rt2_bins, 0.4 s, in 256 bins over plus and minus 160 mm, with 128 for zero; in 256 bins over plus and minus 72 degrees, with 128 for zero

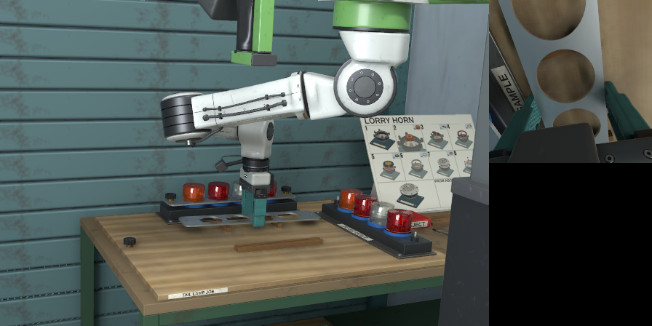R 771 9 34, 0 0 -100, -100 9 0, 77. Base. Camera -745 737 511, 89 -41 -20, -41 -91 5

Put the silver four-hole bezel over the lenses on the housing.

0 127 126 181 128 128 130 75 128 128 128
